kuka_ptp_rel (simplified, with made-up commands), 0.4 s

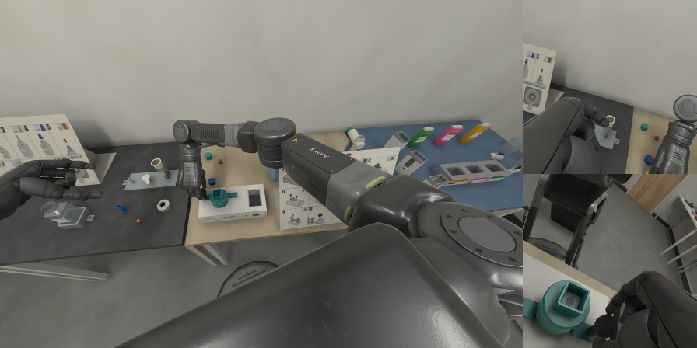R joints 74 -4 -93 39 116 -91 -114, 442 48 128, -1 0 -100, -91 42 1, 19, tips 16 23 124, 15 70 125, 7 43 74, -10 40 66, -21 39 60. L joints 9 84 -5 134 70 -44 82, 404 238 369, 18 -69 -70, -97 -25 0, 54, tips 16 0 125, 15 -93 126, 6 -44 74, -10 -40 66, -22 -39 59. Torso joints 370. Base. Head -23 54. Camera 60 -26 692, 53 -23 -81, -39 -92 0

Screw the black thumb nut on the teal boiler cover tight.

R: PTP_REL {A1 -0.04, A2 0.67, A3 0.02, A4 1.56, A5 -0.27, A6 1.16, A7 1.36}
R: GRIP(11.7)
R: SET_thumb({thumb_x 0.0, thumb_y 4.5, thumb_z 0.8})
R: SET_index({index_x 0.2, index_y -5.0, index_z 0.1})
L: PTP_REL {A1 0.18, A2 -0.14, A3 -0.10, A4 0.00, A5 -0.02, A6 -0.15, A7 -0.04}
L: GRIP(54.2)
